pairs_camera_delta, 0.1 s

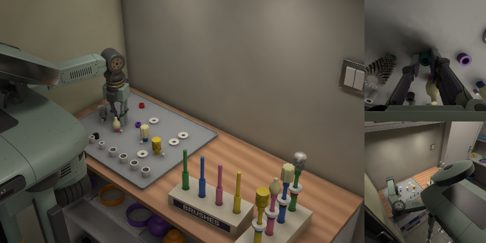R -237 -11 1729, 2 82 57, 94 18 -29, 21. Base. Camera 993, -2 -82 -57

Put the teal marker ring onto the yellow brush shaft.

position x=+0 y=-6 z=-4 grip=-5 | base forward=+0 left=+0 turn_left=+0.0
